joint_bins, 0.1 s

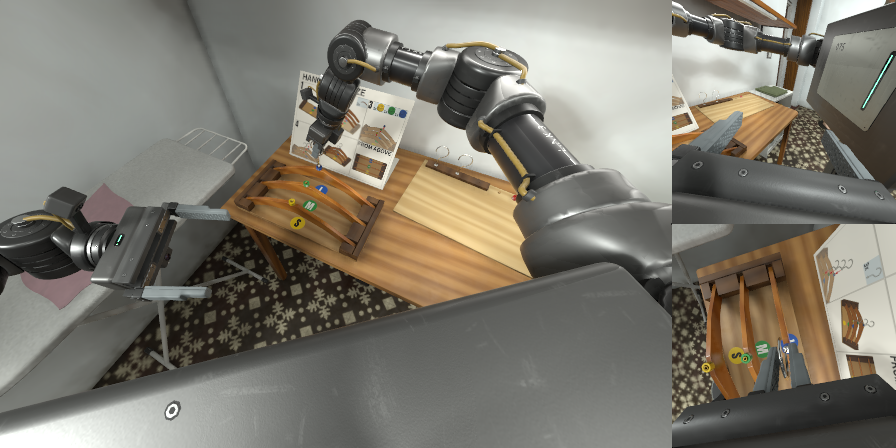R joints 90 15 -87 70 -73 -3 -84, 662 -83 193, 22 26 -94, 75 -66 -1, 14. L joints 35 63 -31 142 -35 31 -107, 299 130 347, -20 -97 -12, -98 21 -6, 110. Torso joints 783. Base. Camera 118 -16 644, 52 -12 -84, -22 -97 0

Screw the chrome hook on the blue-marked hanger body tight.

134 114 113 105 122 145 120 33 126 127 127 127 127 127 125 255 131 128 128 128
